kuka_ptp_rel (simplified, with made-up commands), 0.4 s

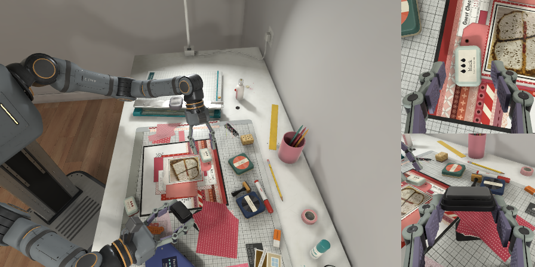R joints 48 -13 58 60 -71 112, 689 105 132, 29 93 -25, 95 -30 0, 57. L joints 27 45 86 65 -89 -39, 589 384 45, 41 -35 -84, -65 -76 0, 56. Torso joints 493. Camera 890 -70 743, -37 54 -75, 85 53 -4

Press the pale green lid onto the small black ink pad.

R: GRIP(47.0)
L: PTP_REL {A1 0.27, A2 -1.70, A3 -1.08, A4 -1.68, A5 0.37, A6 -0.80}
